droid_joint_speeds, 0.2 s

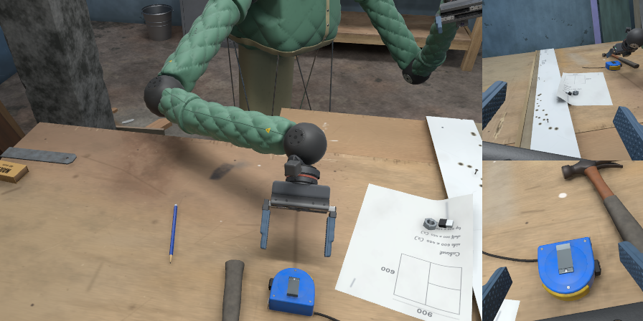R joints 44 58 -35 87 20 -72 -119, 918 -718 105, 59 -56 -58, -68 -73 0, 110. L joints 28 23 -14 134 -127 61 -18, 682 68 297, 63 -77 -8, -75 -58 -32, 110. Torso joints 571. Camera 1306 -1093 732, -66 43 -62, 56 83 -1

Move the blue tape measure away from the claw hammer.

[-0.04, -0.02, -0.02, -0.05, -0.04, 0.07, 0.03, 0.00, 0.00, 0.00, 0.00, -0.01, 0.00, 0.00, 0.00, 0.00, -0.001]
